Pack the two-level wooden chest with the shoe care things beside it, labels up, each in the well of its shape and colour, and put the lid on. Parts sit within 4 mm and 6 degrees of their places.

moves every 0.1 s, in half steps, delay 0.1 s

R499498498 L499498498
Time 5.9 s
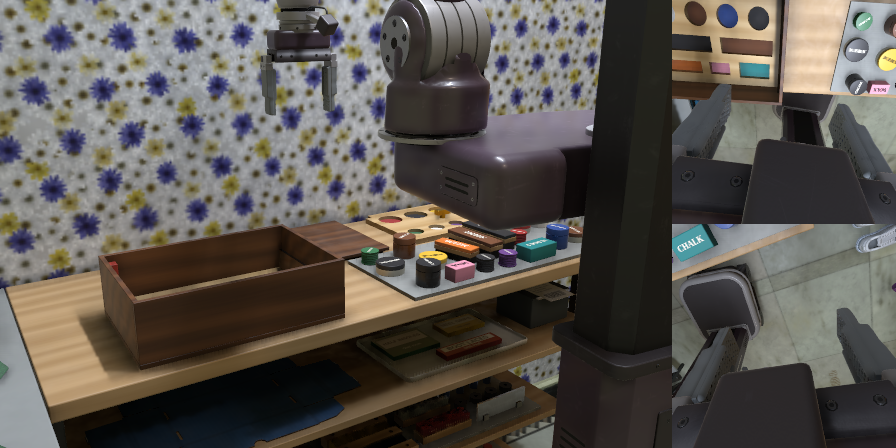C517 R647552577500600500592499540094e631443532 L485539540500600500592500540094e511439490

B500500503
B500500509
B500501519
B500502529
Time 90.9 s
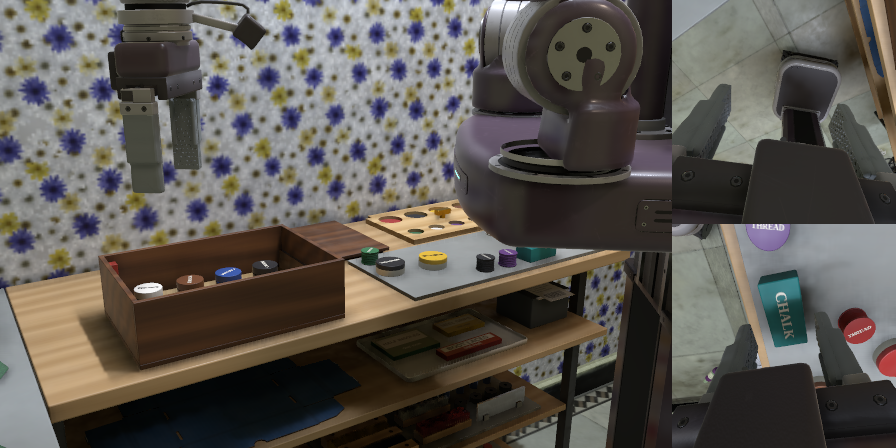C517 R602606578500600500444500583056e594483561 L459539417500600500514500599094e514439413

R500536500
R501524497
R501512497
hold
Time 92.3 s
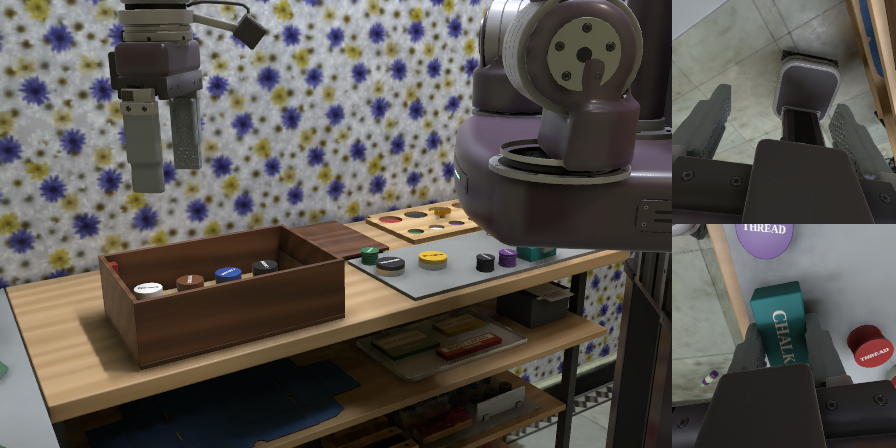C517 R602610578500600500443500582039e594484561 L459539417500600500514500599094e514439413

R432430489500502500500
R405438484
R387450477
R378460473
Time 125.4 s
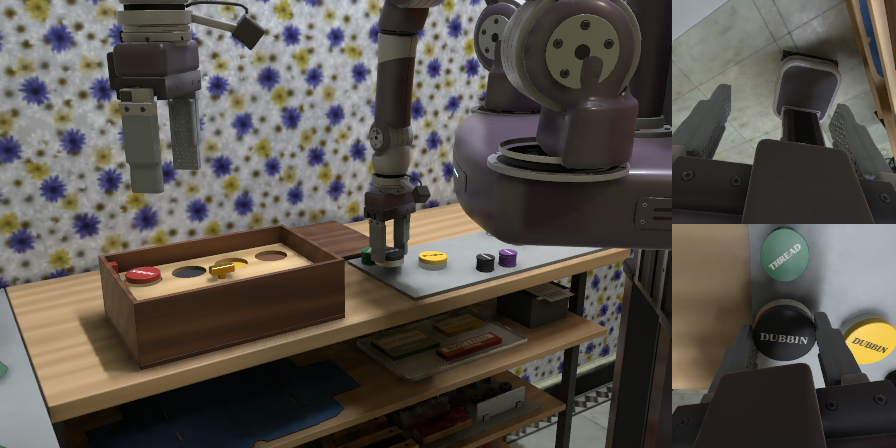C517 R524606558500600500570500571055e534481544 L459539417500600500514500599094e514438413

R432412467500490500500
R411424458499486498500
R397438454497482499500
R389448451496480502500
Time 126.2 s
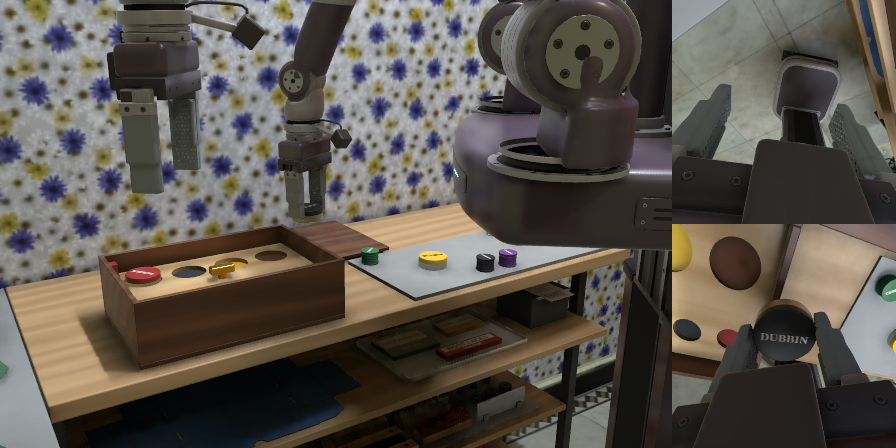C517 R481581539500600501549499587055e518467523 L459539417500600500514500599094e514438413

R382472446498476501500
R382480446499476503500
R382492446499478503500
R384508447499482503500
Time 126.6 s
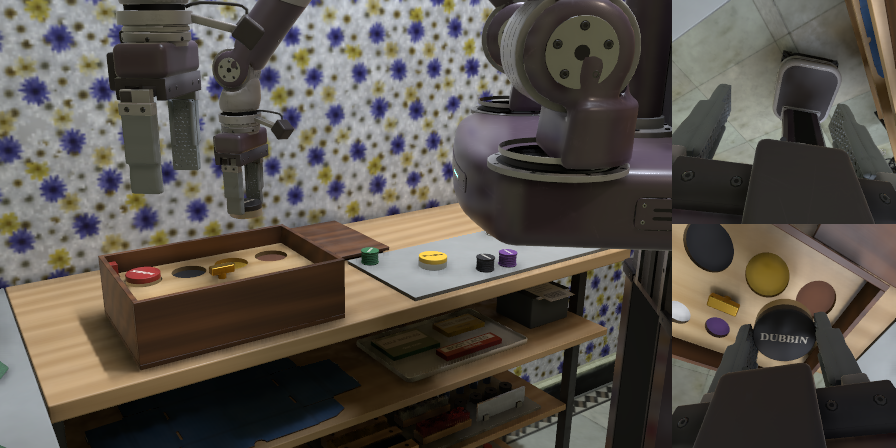C517 R452577526501600501532499595055e506474516 L459539417500600500514500599094e514438413

R402536453499486503500
R425558463499488503500
R456562478
R482554492
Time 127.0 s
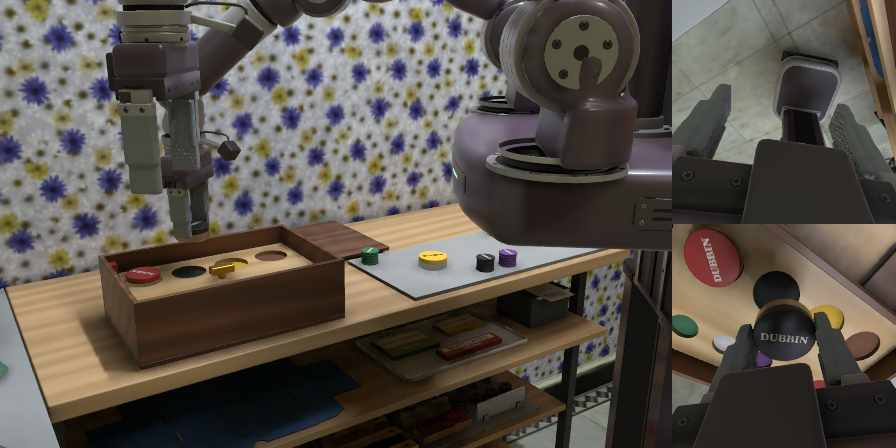C517 R438588520501600501526499597055e496492512 L458539417500600500514500599094e514438413

R496530497
R501508497
hold
hold
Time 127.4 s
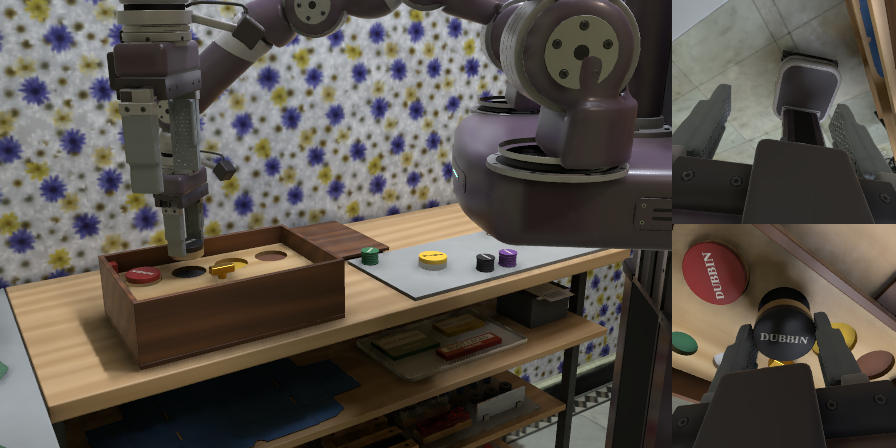C517 R437592519499600501526499597055e495495512 L459539417500600500514500599094e514438413

hold
hold
R503498501
R505498502
hold
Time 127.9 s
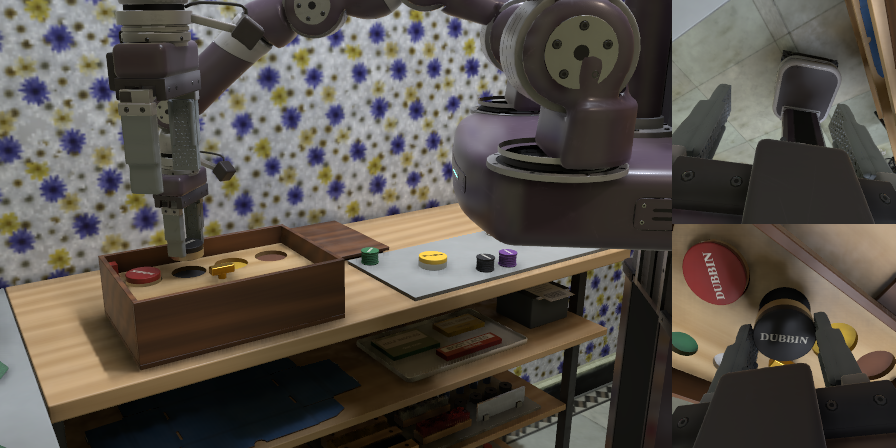C517 R437592519500600501526499597055e495495512 L459539417500600500514500599094e514438413

hold
hold
R503510501
R504524500
R504530500
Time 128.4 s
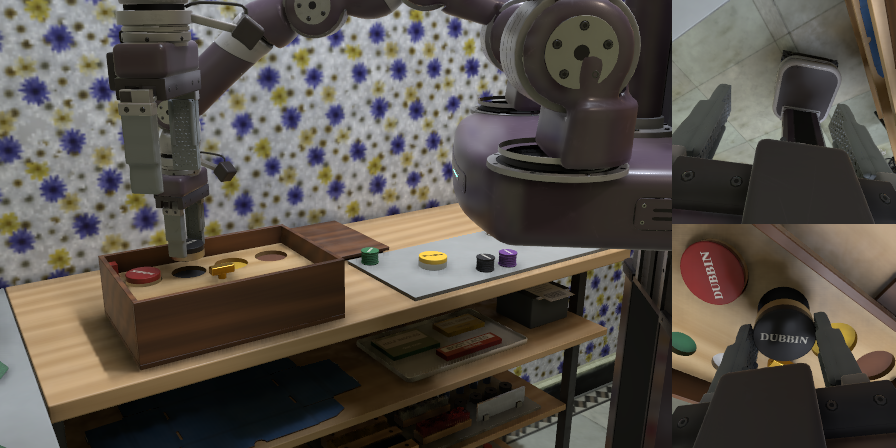C517 R438594520500600501526499597055e494497512 L459539417500600500514500599094e514438413

R502528499
R502522499
R503516501
R503510501
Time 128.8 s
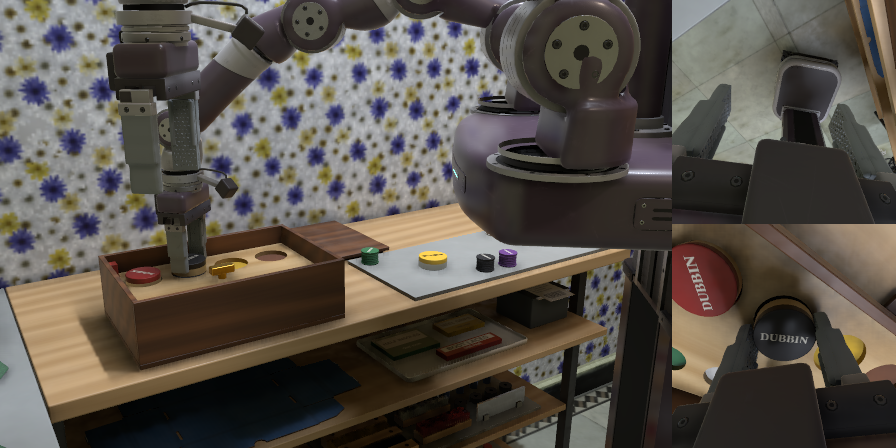C517 R438600519500600501526499597055e494501512 L458539417500600500514500599094e514438413

hold
R502500499
hold
hold
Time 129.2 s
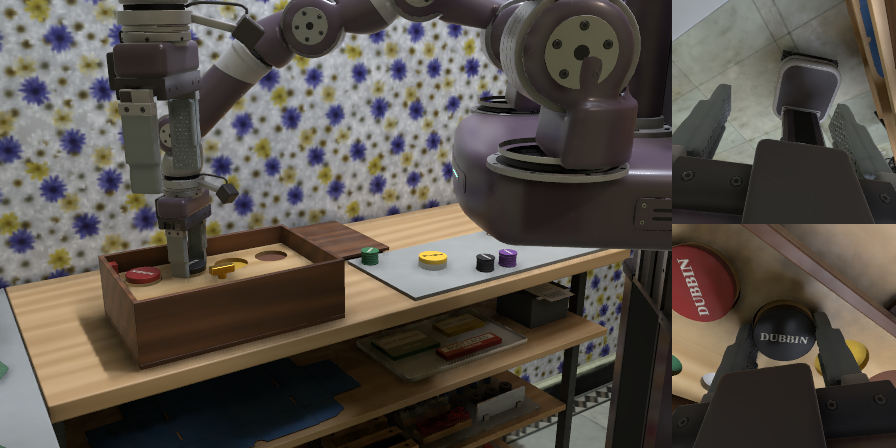C517 R438601519500600501526500597055e494502512 L459539417500600500514500599094e514438413

R503500501500500500510
R503500501500500500508
hold
hold
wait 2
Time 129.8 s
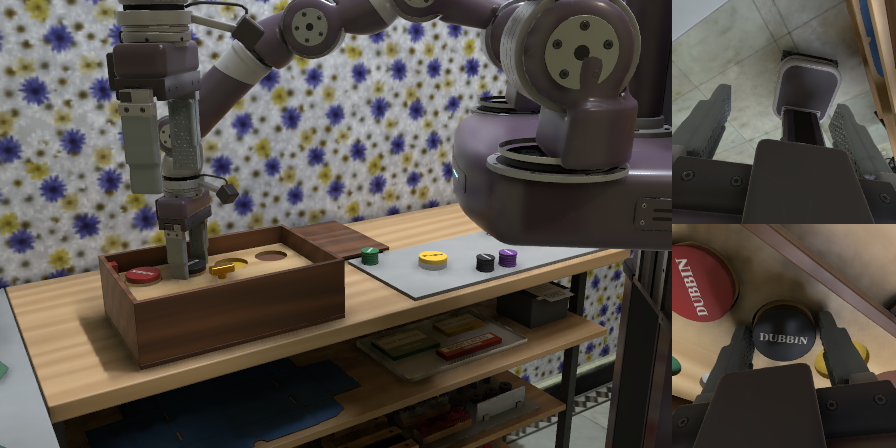C517 R438601520500600501526499597063e494503512 L459539417500600500514500599094e514438413

R503482501
R505458502
R519432506501502502500
R540410515500506500500
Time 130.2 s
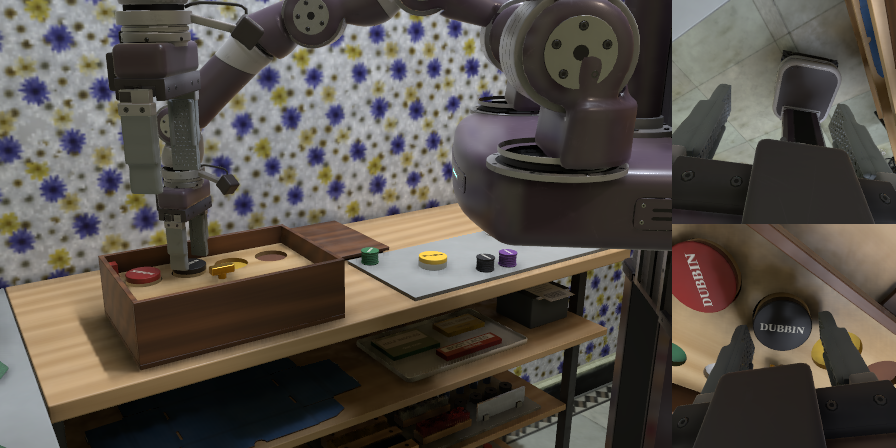C517 R439593520499600501526499596063e496494512 L458539417500600500514500599094e514438413

R567410527499510498500
R594428540499516498500
R614454547501520497509
R624478551501524497500
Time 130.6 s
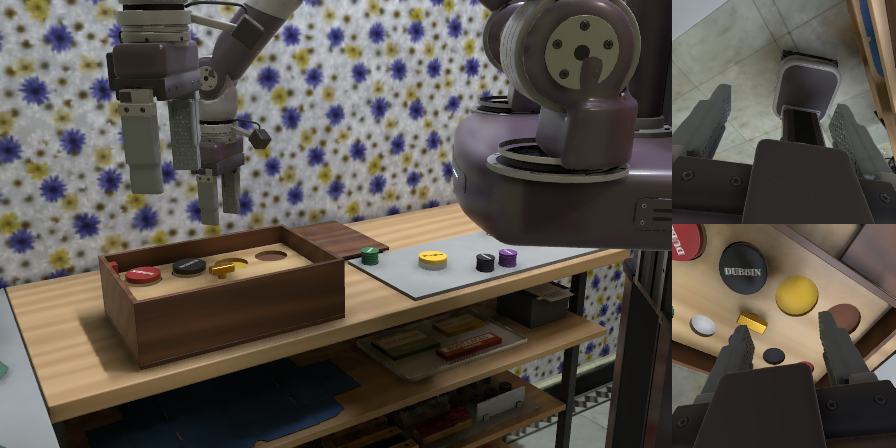C517 R461578529498600501539500592072e508473516 L459539417500600500514500599094e514438413

R625496553499526498500
R624506551498528496500
R625512550500528496500
R625516550501530497500
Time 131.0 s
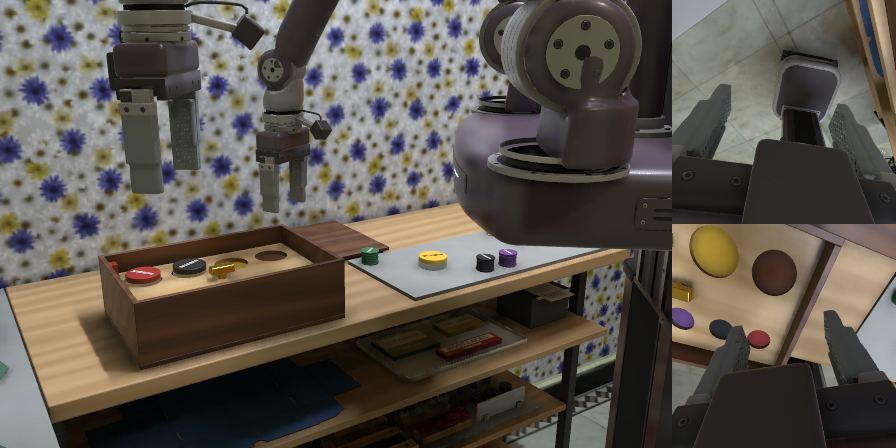C517 R484579539499600500555501584072e521464523 L459539417500600500514500599094e514438413

R625518550501530497500
R625516550501530497500
R624518551501528497500
R624522551501528497500
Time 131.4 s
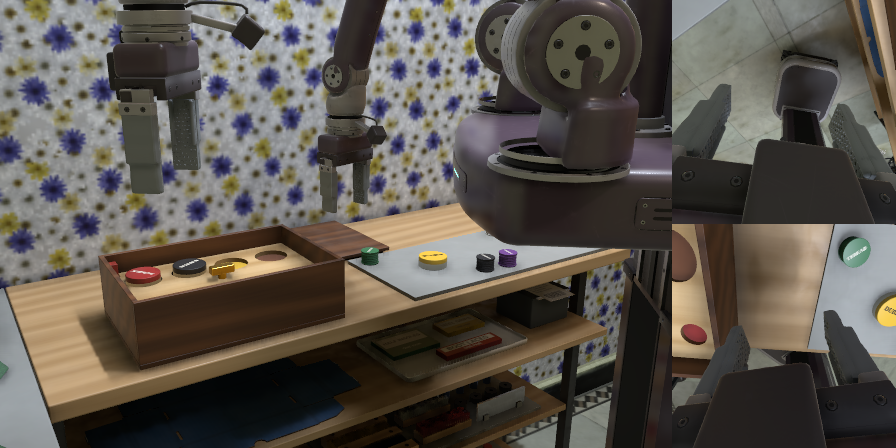C517 R511583551499600500572501570072e533462532 L459539417500600500514500599094e514438413

R623526549501526497500
R622532548501524497500
R614544547501522497500
R603558542502518499500
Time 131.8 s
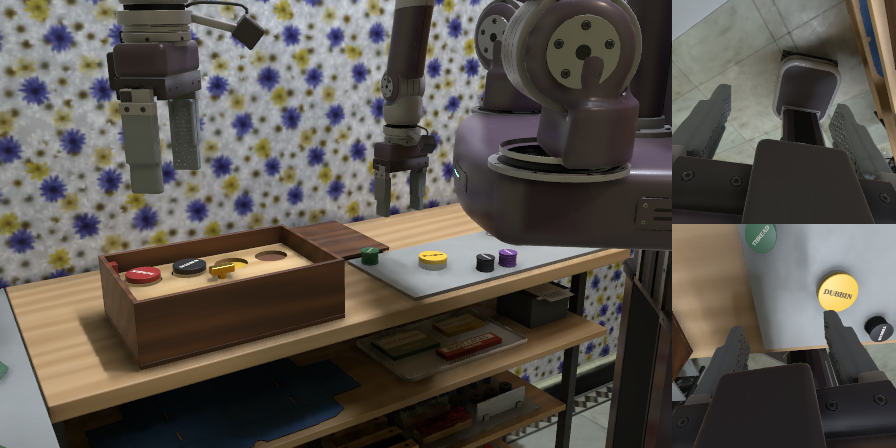C517 R536591561499600499583501555072e546467544 L459539417500600500514500599094e514438413

R578562530504512498500
R547558515503506496500
R523540505
R510516501
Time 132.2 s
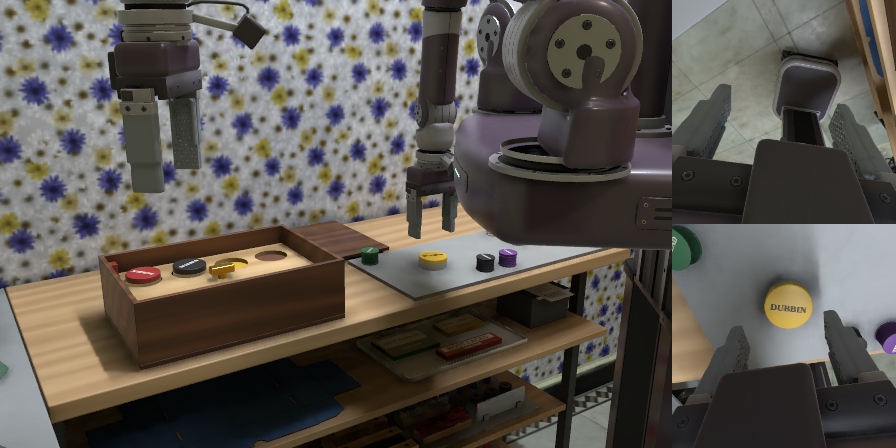C517 R547603566500600500586500551072e551477553 L459539417500600500514500599094e514438413

hold
hold
R503522501
R504544503e503546505 Le498500501
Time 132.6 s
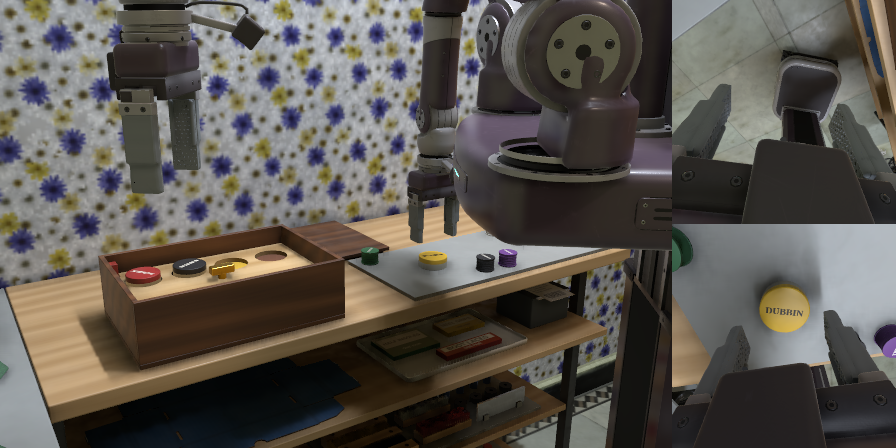C517 R547605566500600500586500551072e551479554 L459539417500600500514500599094e514438413

R504548503e504550498 Le498500501
R503540501e504542495 Le498500501
R503526496e501528502
R501512497e499514503
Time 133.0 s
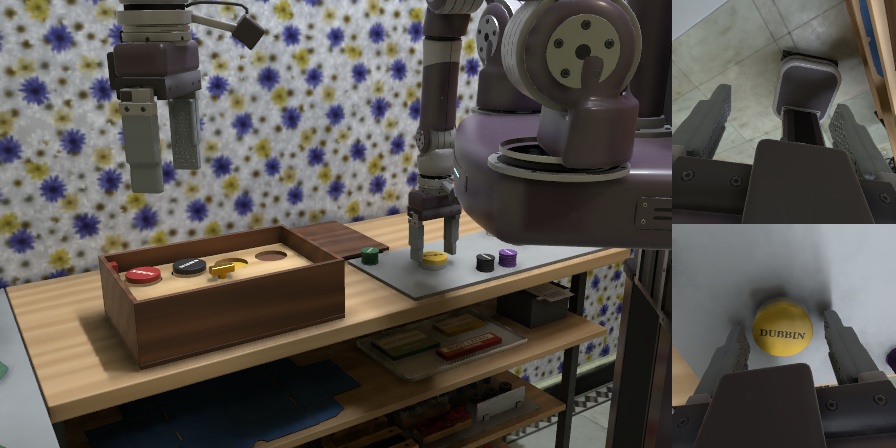C517 R548614567500600500586500551072e552488554 L459539417500600500514500599094e514438413

R502504499e501506502
Re502502499
hold
R502498499500500500469
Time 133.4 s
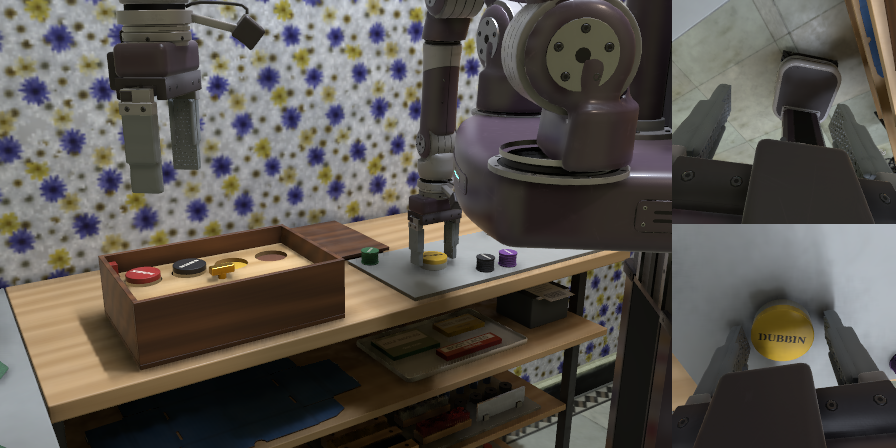C517 R548615567500600500586500551072e552489554 L459539417500600500514500599094e514439413

hold
hold
hold
hold
hold
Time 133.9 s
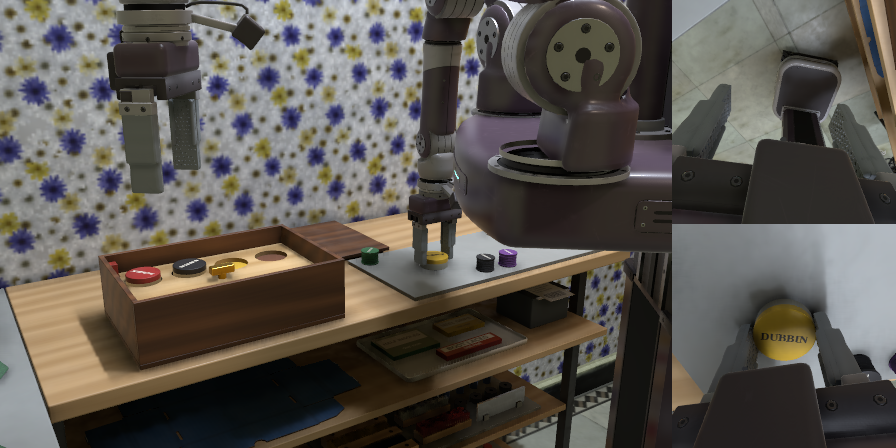C517 R548615567500600500586500551055e552489554 L459539417500600500514500599094e514439413

R499478498
R495456496
R472438486500496500500
R445430475500490500500
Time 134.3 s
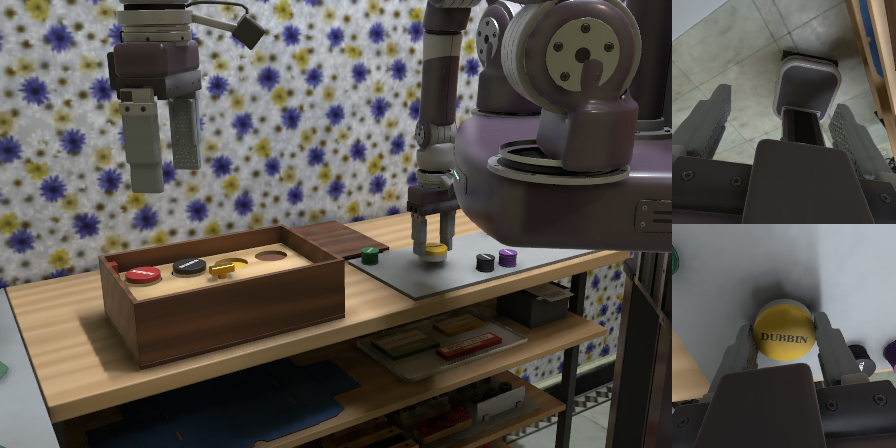C517 R545607566500600501586499552055e550481550 L459539417500600500514500599094e514439413

R420432466498484501500
R402444458498480501500
R391454455498474501500
R388460454499470503500
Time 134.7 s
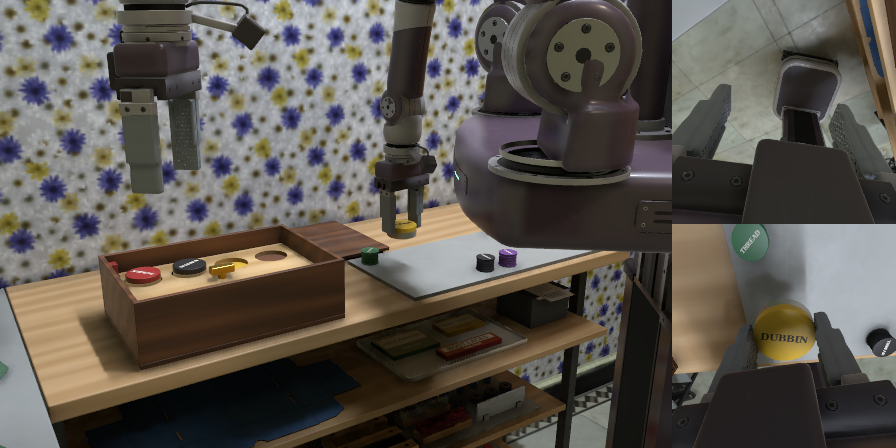C517 R525594558501600501577498564055e539471539 L459539417500600500514500599094e514439413

R387466452497470504500
R386470453496468502500
R386472453496466502500
R384472454497466504500
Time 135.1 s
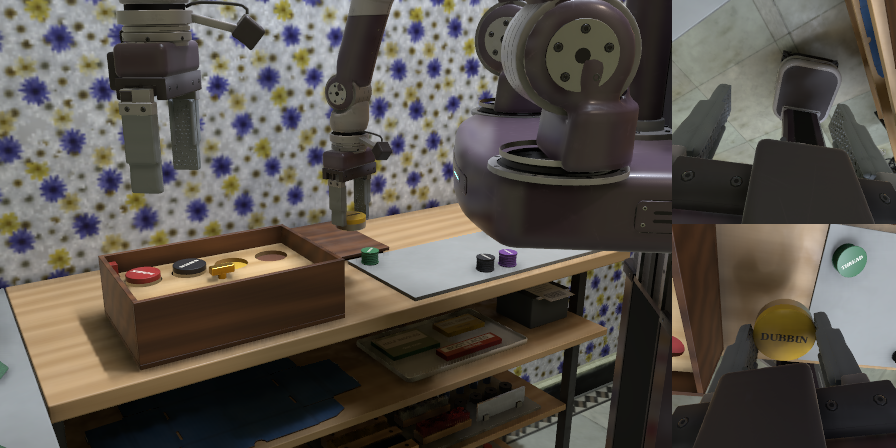C517 R497587547501600501557499582055e527469529 L459539417500600500514500599094e514439413

R383474452499468503500
R385476451499468503500
R383484452499470503500
R385492451498472501500
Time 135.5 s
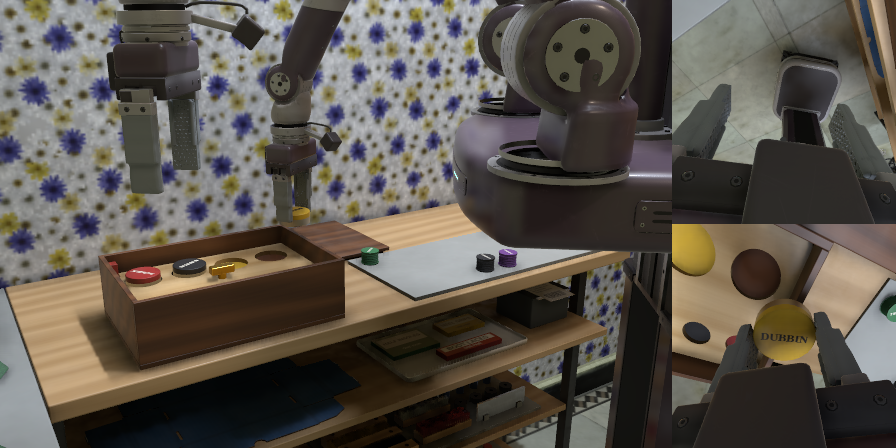C517 R472583536500600501537499593055e516471522 L459539417500600500514500599094e514439413

R394510455499476503500
R406526462499482503500
R438538474499488503500
R470542487
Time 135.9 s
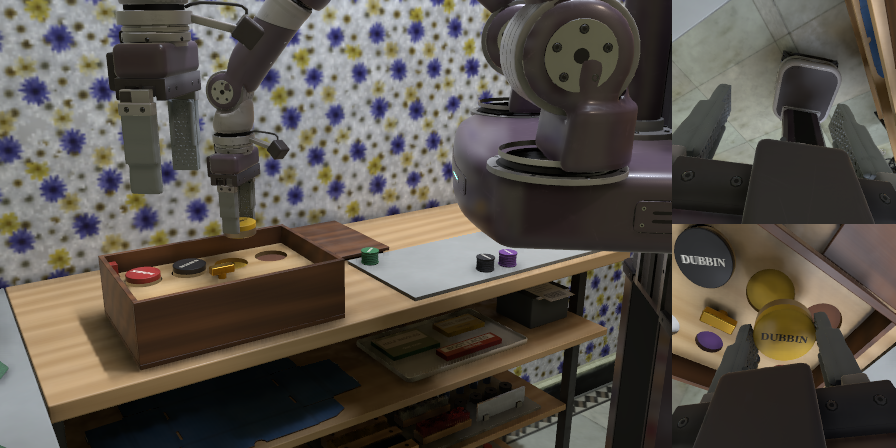C517 R455588530501600501526499596055e504483518 L458539417500600500514500599094e514439413

R490526494
hold
hold
hold
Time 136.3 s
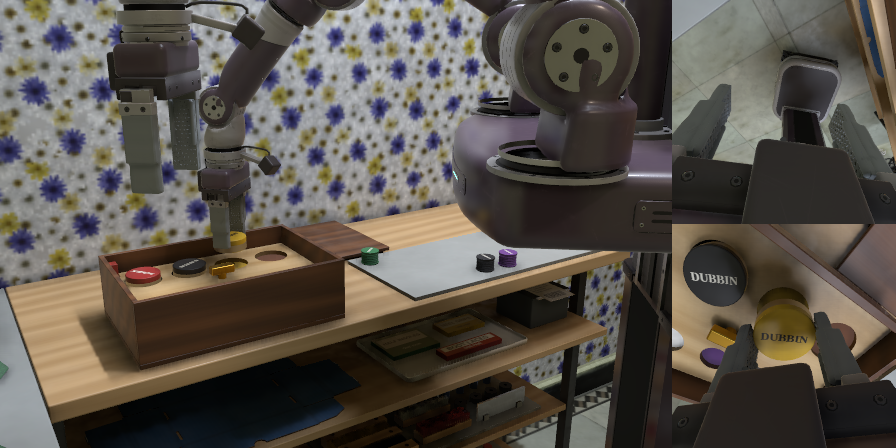C517 R454592529499600501526500597055e503486518 L459539417500600500514500599094e514439413

R502512499
R504524498
R504530498
R502528499e497530499 Le498500501
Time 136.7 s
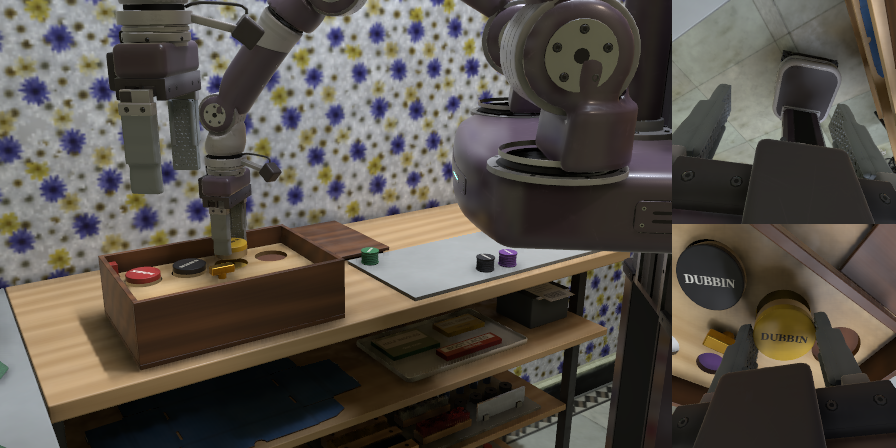C517 R454596529499600501526500597055e502489518 L458539417500600500514500599094e514439413

R502524499
R502514499
R504508500
R503504501
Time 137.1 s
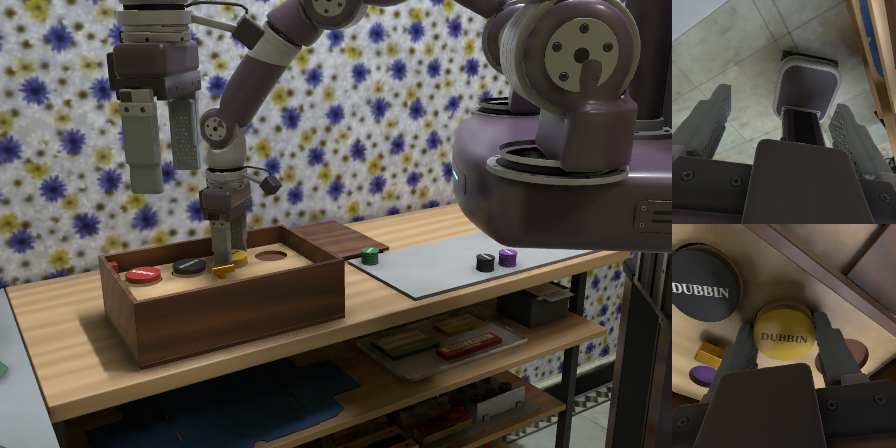C517 R454600529499600501526500597055e502493518 L459539417500600500514500599094e514439413

R502502499
hold
hold
R502500499500500500510
R502500499500500500508
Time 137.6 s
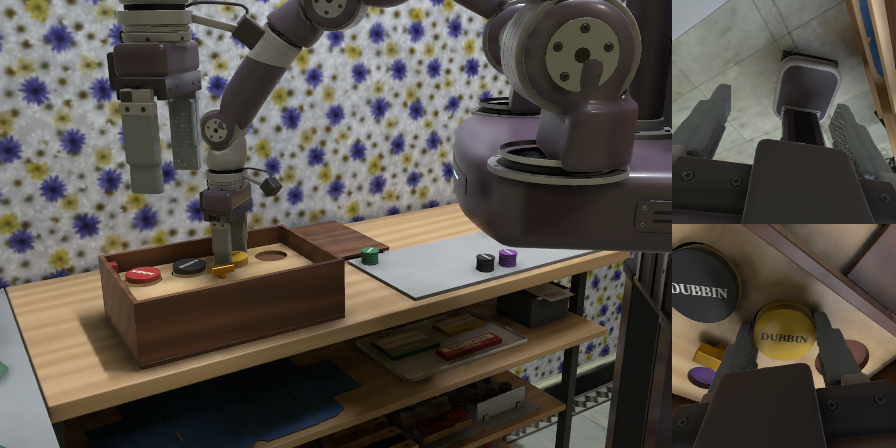C517 R454601529500600501526499597055e502493518 L459539417500600500514500599094e514439413

hold
hold
R505486502
R512464505
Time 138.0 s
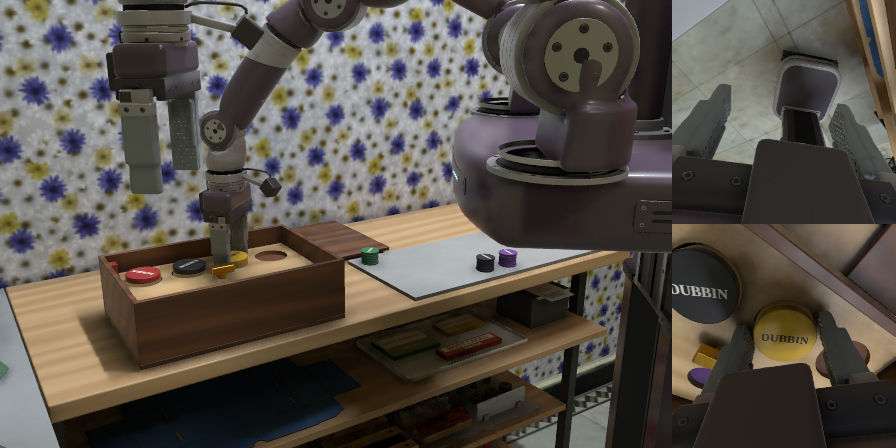C517 R454601529500600501526499597063e502492518 L458539417500600500514500599094e514439413

R533446514500506500500
R564438526500514500500
R592446539500520500500
R610462547500524500500
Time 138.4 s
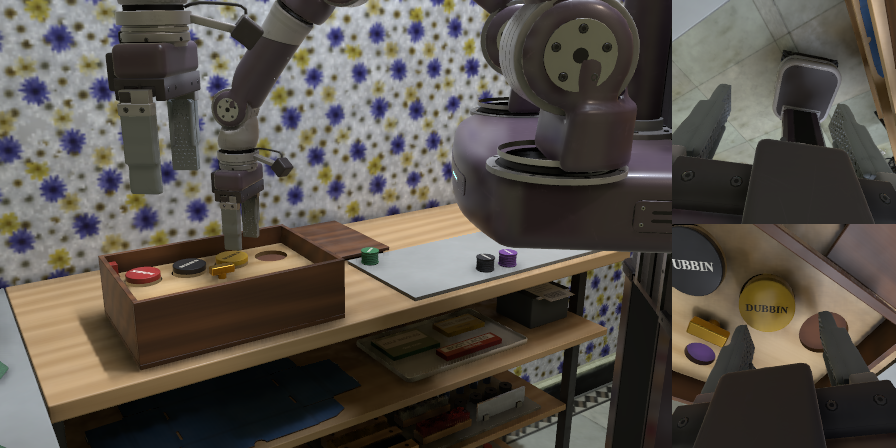C517 R467588534499600501534500594063e511478521 L459539417500600500514500599094e514439413

R618478549499528498500
R620488549499532498500
R621496550501534497509
R621500550501536497500
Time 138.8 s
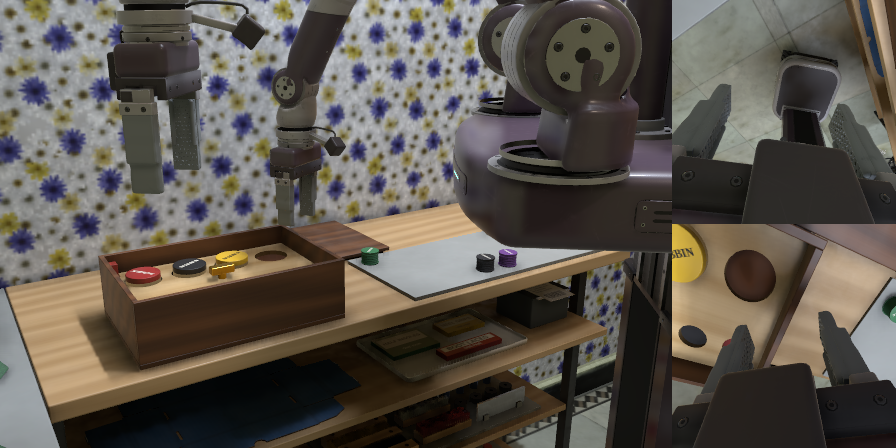C517 R489585544498600500552501585063e525469527 L459539417500600500514500599094e514439413

R621500550501538497500
R621500550501538497500
R621500550501540497500
R621502550501542497500
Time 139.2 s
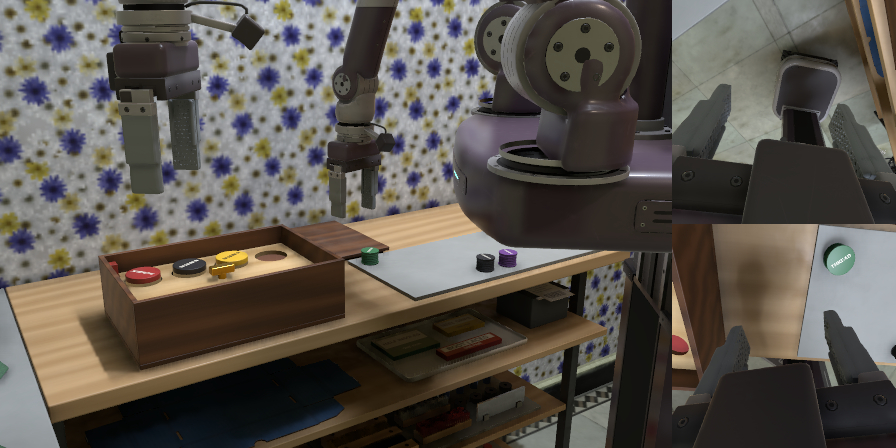C517 R514586555498600500574501568072e538465535 L459539417500600500514500599094e514439413

R621502550501542497500e566500530 Le500498500
R620502549501542497500
R620500549501542497500
R621500550500542496500
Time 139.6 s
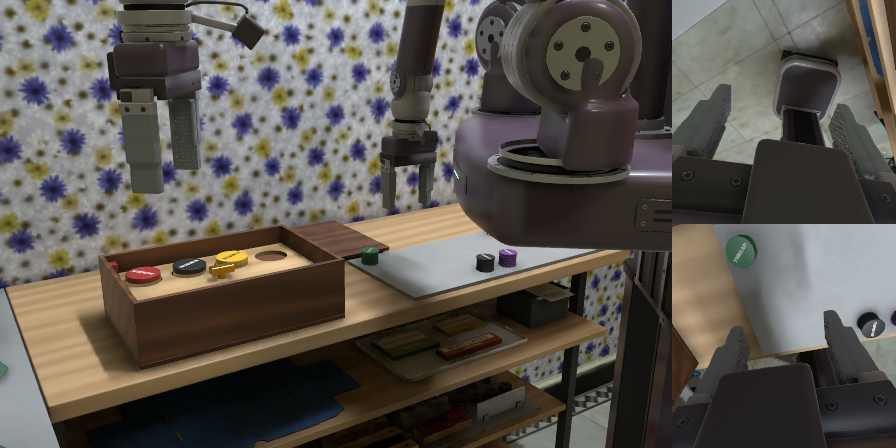C517 R540586566498600500591502541072e554465542 L459539417500600500514500599094e514439413

R621502550500542496500
R619502551501542497500
R621502550501542497500
R621500550501540497500
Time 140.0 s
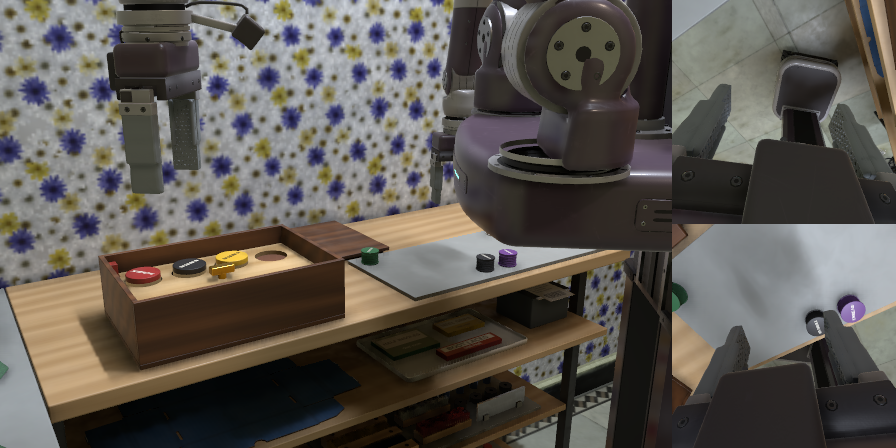C517 R566587578498600500599502511072e569467549 L459539417500600500514500599094e514439413

R621500550501538497500
R622502552502538495500
R622504552500536496500
R621504550501534497500
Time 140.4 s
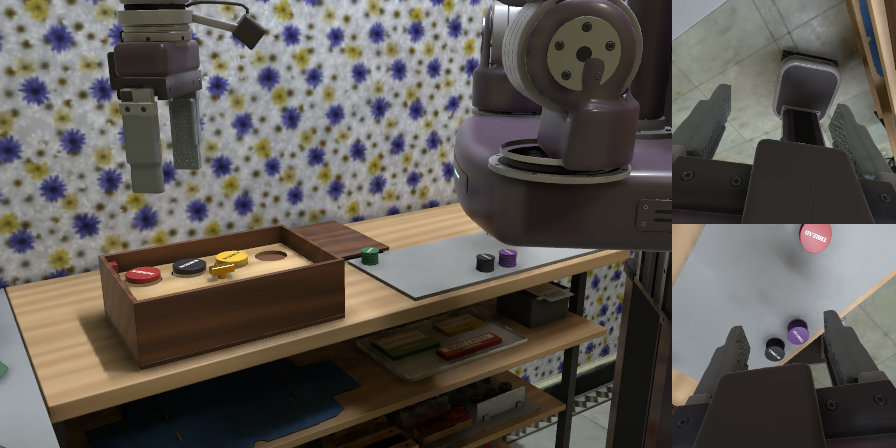C517 R595588590499600500598501479072e584472554 L459539417500600500514500599094e514439413

R619510551501534497500
R619518551501532497500
R612530546501526497500
R602544540501522497500
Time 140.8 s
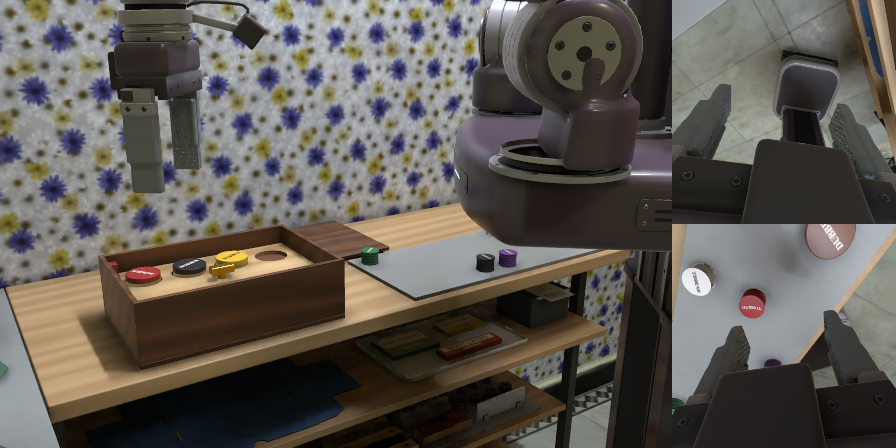C517 R617591600499600499591501459072e598484560 L459539417500600500514500599094e514439413

R576552531503516496500
R545552519503508496500
R520538507
R507518501
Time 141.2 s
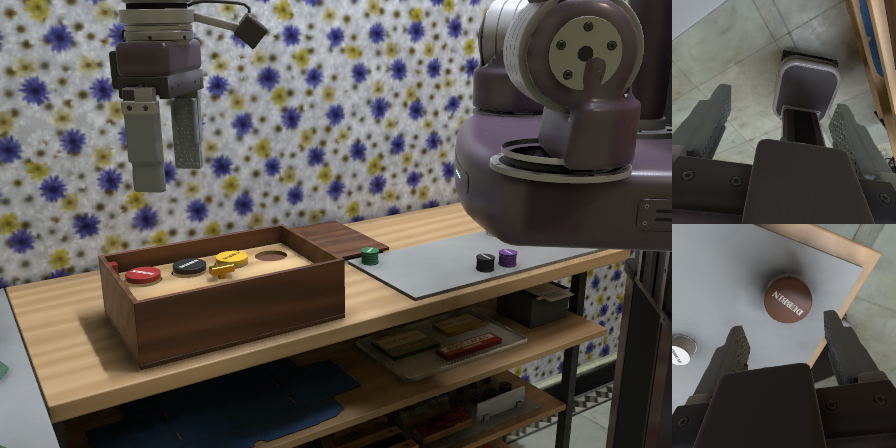C517 R631602606499600499587500451072e604497563 L459539417500600500514500599094e514439413

hold
hold
hold
hold
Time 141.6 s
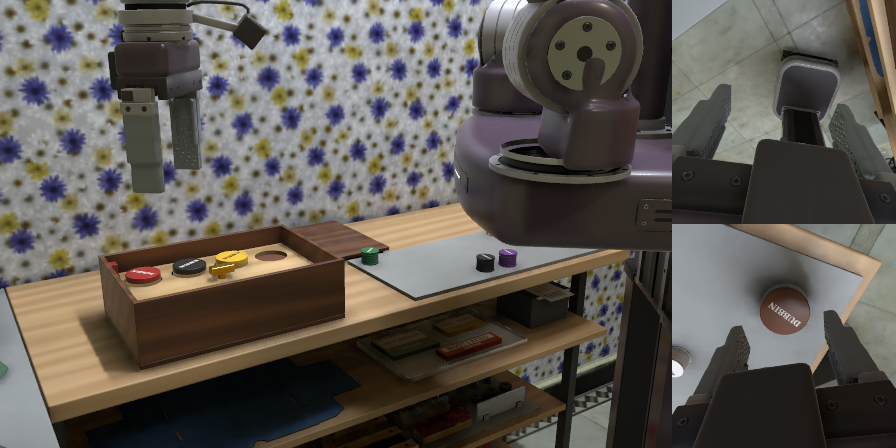C517 R631603606500600500587500451072e604498563 L459539417500600500514500599094e514439413

hold
R497498499
hold
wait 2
R501520497
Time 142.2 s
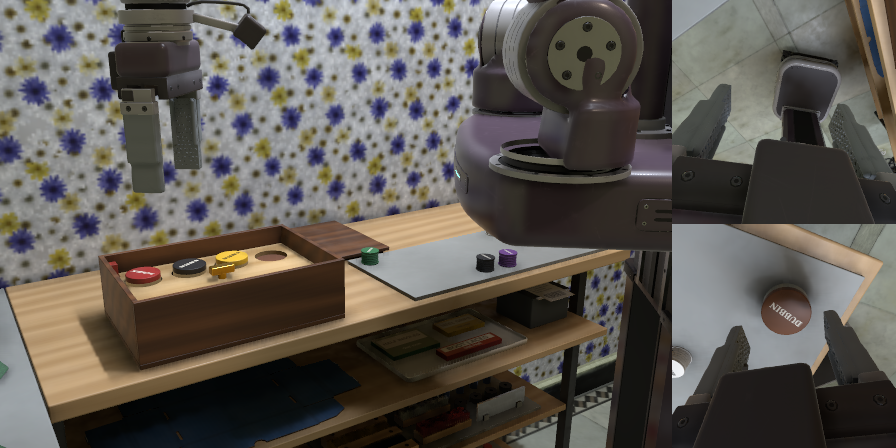C517 R631603606500600500587500451072e604498563 L459539417500600500514500599094e514439413

R502542495
R503548496
R502542499
R499528498
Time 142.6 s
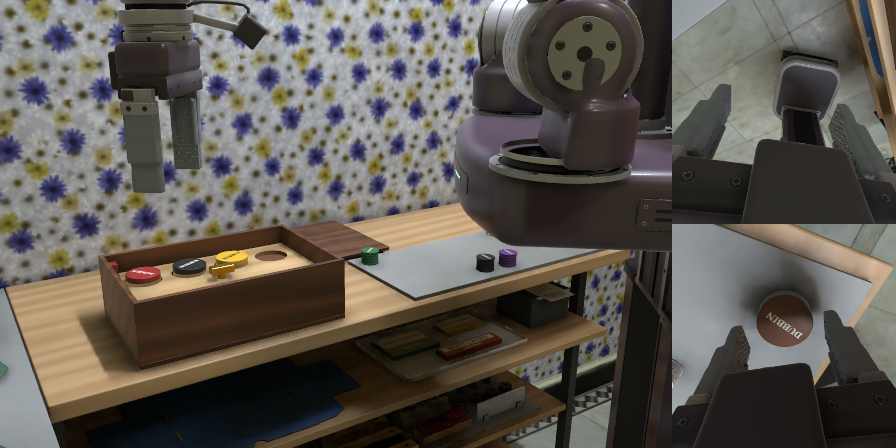C517 R631612606500600500587500451072e605506564 L459539417500600500514500599094e514439413

R499514498
hold
hold
R499498498500502500469
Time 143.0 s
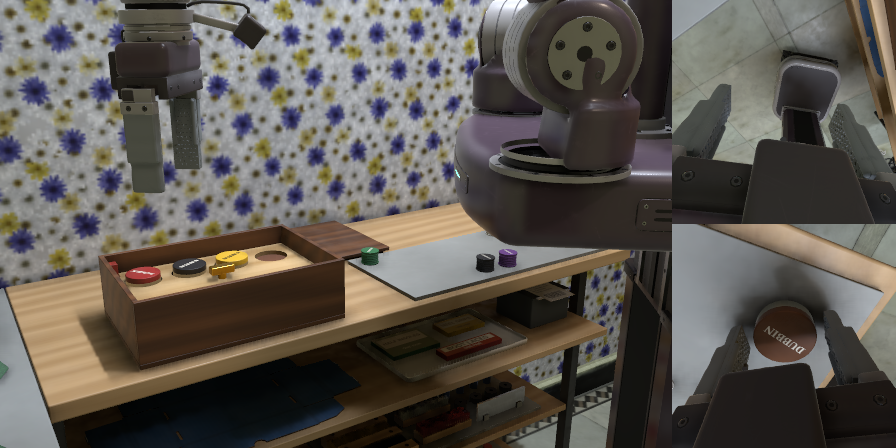C517 R631615606500600500587500451072e605508564 L459539417500600500514500599094e514439413

hold
hold
hold
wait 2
R499478498e495488491
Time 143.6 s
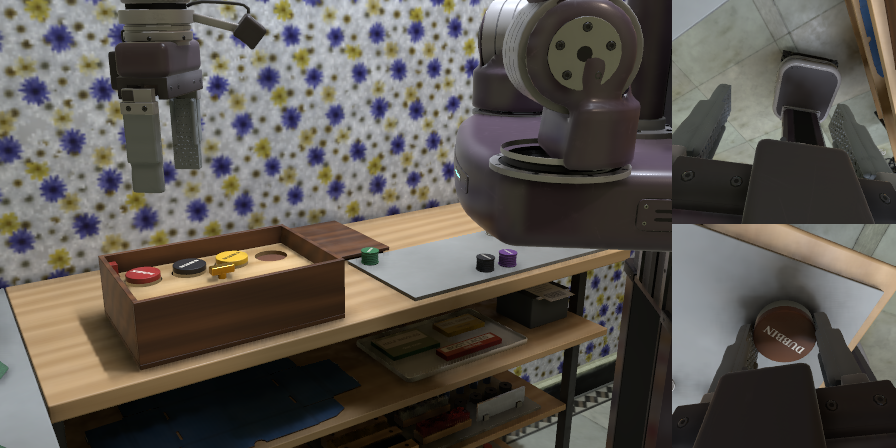C517 R631615606500600500587500450054e605508565 L459539417500600500514500599094e514439413

R493454495500498500500e492464490 Le498498501
R470436487500492500500
R440432474500484500500
R413438461498476501500
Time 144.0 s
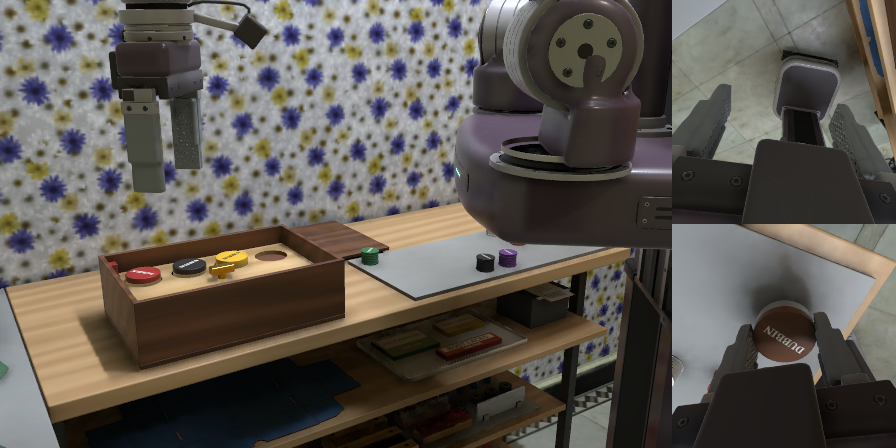C517 R625603603501600501590500456054e601494562 L459539417500600500514500599094e513438413

R394450453498470501500
R386462450499464503500
R384472450499460503500
R383478448498458501500
